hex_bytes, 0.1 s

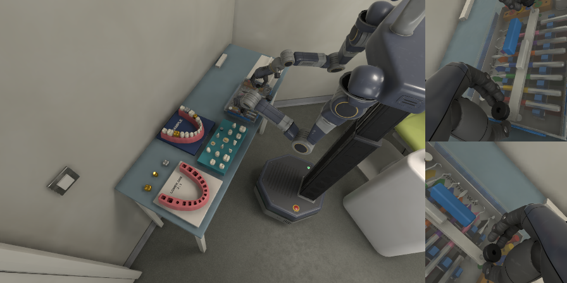R 275 951 1008, 0 100 0, -95 0 30, 27, tips 14 26 124, 24 69 125, 6 67 124, -10 42 56, -22 41 51. L 169 950 810, 0 100 0, 19 0 -98, 27, tips 16 -25 124, 23 -67 125, 7 -68 126, -10 -41 56, -22 -42 51. Base. Camera 1025, 0 84 54, 100 0 0

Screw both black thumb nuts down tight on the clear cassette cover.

7FF7FA80080980F5CDB7880080080080080080080080D8018027F681D7FB7F98158037FE7FC7F67FA5B3B108008008008008008007F37EF800801806827802813828800800800
